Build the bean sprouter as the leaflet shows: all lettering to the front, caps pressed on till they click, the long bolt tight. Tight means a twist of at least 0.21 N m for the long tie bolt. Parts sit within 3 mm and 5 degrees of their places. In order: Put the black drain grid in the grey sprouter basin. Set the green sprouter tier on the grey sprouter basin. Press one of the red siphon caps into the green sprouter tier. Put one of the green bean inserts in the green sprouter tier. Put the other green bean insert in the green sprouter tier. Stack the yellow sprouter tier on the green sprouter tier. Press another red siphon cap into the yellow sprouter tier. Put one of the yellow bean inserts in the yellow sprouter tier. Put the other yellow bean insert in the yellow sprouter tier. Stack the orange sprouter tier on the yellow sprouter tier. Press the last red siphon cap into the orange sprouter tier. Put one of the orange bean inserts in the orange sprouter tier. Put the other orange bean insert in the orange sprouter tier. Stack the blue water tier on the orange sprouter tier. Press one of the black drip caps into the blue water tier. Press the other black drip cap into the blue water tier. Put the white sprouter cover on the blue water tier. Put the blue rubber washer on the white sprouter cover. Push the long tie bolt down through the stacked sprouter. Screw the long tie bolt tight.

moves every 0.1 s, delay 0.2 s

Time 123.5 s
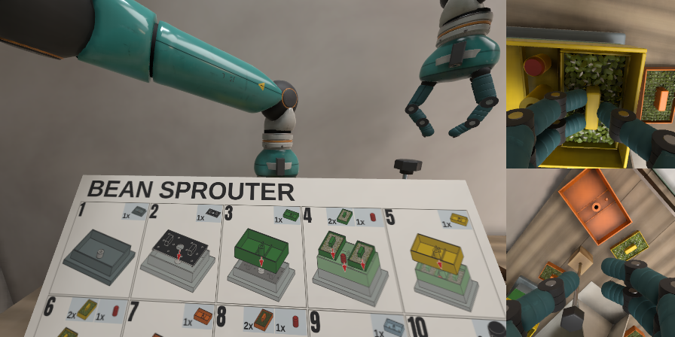C512 R591499332500600499567499426018t500482645i512517646m488517646e615457263 L514544332500600500600500506009t500514646i512489647m488489647e452471292

Lt500504500i500496500m500497500
hold
Lt500503500i500497500
Lt500503500
Li500498500
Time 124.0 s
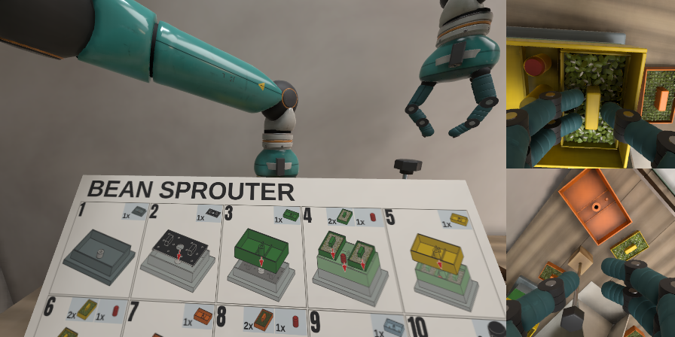C512 R591499332500600499567499426018t500482645i512517646m488517646e615457263 L514544332500600500600500506015t500518646i512485647m488485647e452471292

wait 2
R502505491500504500500t500495500i500505500m500506500 L500490500m500499500
R504511482500509500500t500494500i500506500m500507500 L498480500500499500500t500503501
R506522476500514500500 L488476501501495500500t500499500i500499500
R505531474500518500500 L475479501500491500500t500498500i500500499
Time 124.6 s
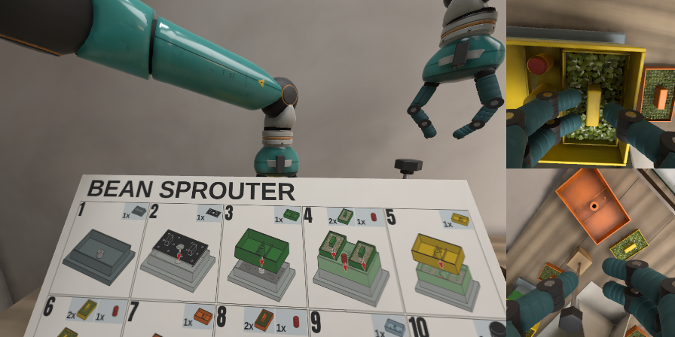C512 R592500330500600499564499423023t500479645i512519646m488519646e617457262 L514542332500600500600500506018t500520646i512484647m488485647e452470292

R504538474500519500500 L460486503500487500500t500497500i500501500
R504539477500519500500 L451493504500485500500e458487498
R505541478500520501500 L448499503499484500500
R505541479500520501500 L449500503499484500500
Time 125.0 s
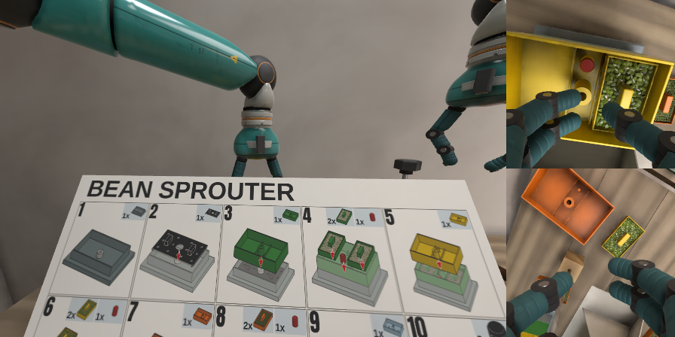C512 R594514319501600500542500409030t500476645i512523646m488524646e625460253 L501534333500600501598499521017t500518646i512484647m488484647e441464292

R504542479500520500500 L448502503499484501500
R504542480500520500500 L448503504500484500500
R504542481500520500500 L449505504500484500500
R504542482500519500500 L449506503500484500500
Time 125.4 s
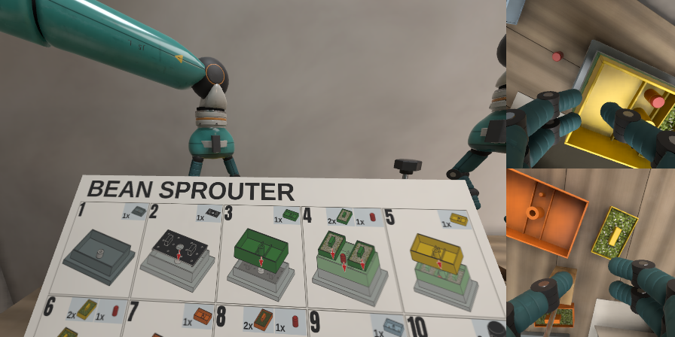C512 R596532310500600500513500401030t500476645i512523646m488524646e631465245 L479534335500600501590500543016t500517646i512484647m488484647e423461289

R504542483500519500500 L449508503499484500500
R504539484500518500500e504507493 L450510504499484500500
R503531487500514500500 L453513504500484501500
R502521493500510500500 L458515503500486501500
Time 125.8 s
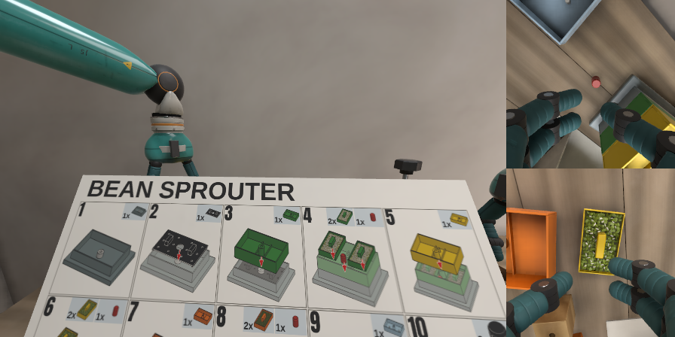C512 R598550302500600500484500401030t500476645i512523646m488524646e634469240 L457537336501600500577499564016t500517646i512484647m488484647e407462284

R500512496 L470517502500489500500e487504493
L482516501500492500500
R500500500 L493509501500496500500
L497503500
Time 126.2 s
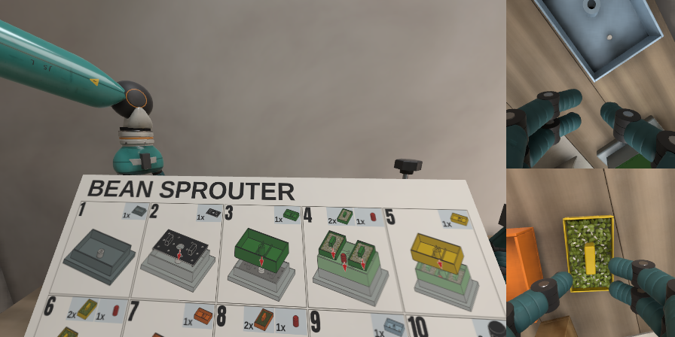C512 R598558299500600499472500404030t500476645i512523646m488524646e634472240 L442544338500600500563500577016t500517646i512484647m488484647e399463279

hold
hold
R500506501
R500512501500501501500
R500515500
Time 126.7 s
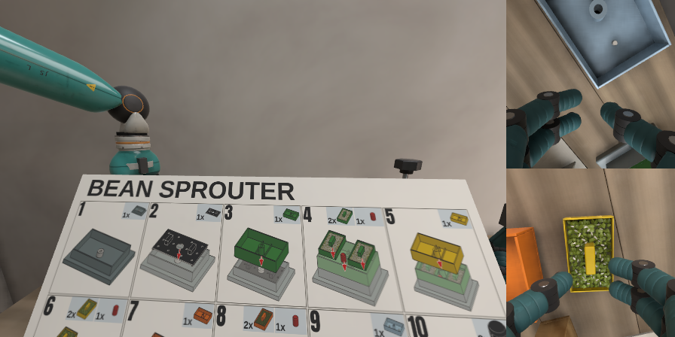C512 R598558299500600500473500404030t500476645i512523646m488524646e634472240 L440545338500600500562500579016t500517646i512484647m488484647e398464279

R500514500t500503500i500497500m500496500
R500515500t500504500i500496500m500495500
R500516500
R500515500t500504500i500496500m500495500
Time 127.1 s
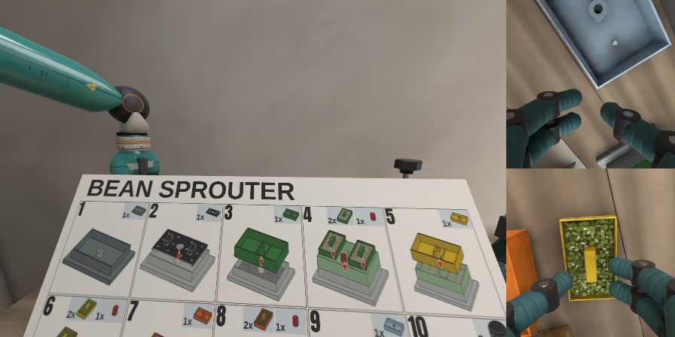C512 R598564299499600499472499404029t500476645i512523646m488523646e634474241 L440545338500600500562500579016t500517646i512484647m488484647e398464279

R500512500t500504500i500496500m500495500
R500506500i500496500m500495500
Rt500504500i500496500m500495500
Rt500504500i500496500m500495500
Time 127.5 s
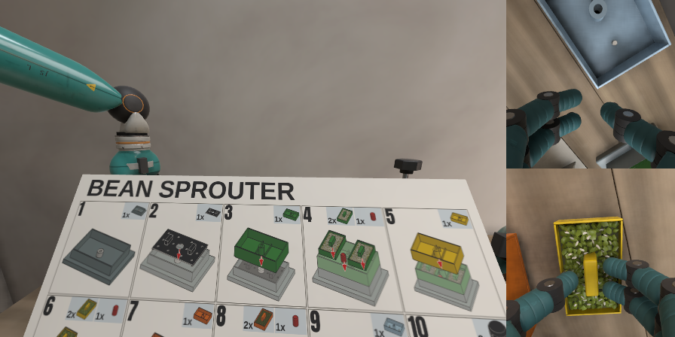C512 R598570299499600499472499404019t500481645i512518646m488517646e633478242 L440545338500600500562500579016t500517646i512484647m488484647e398464279

Ri500496500m500495500
Rt500504501i500496501m500495500
Rt500499501i500496501m500500499
Rt500499500i500495500m500500499
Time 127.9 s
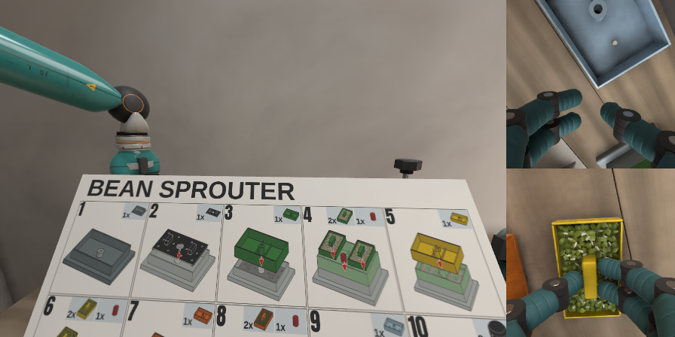C512 R598570299499600500472499404010t500485645i512513646m488512647e633478242 L440545338500600500562500579016t500517646i512484647m488484647e398464279

Rt500505498i500496498m500494498
Rt500512495i500494496m500490497
Rt500516493i500491495m500488496
hold
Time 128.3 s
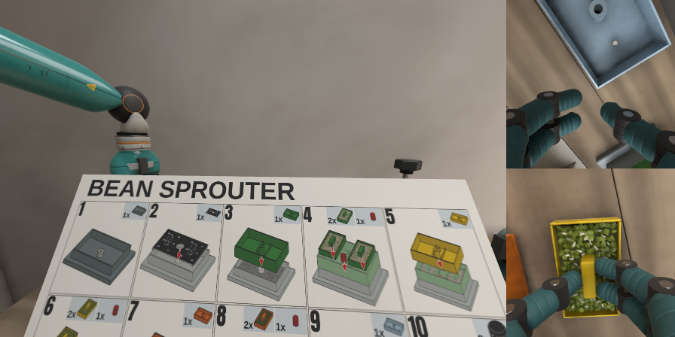C512 R598570299499600500472499404009t500485646i512511647m488511646e633478242 L440545338500600500562500579016t500517646i512484647m488484647e398464279

hold
hold
R499485500500496500500
R499468500500491500500
R498455501501488500500
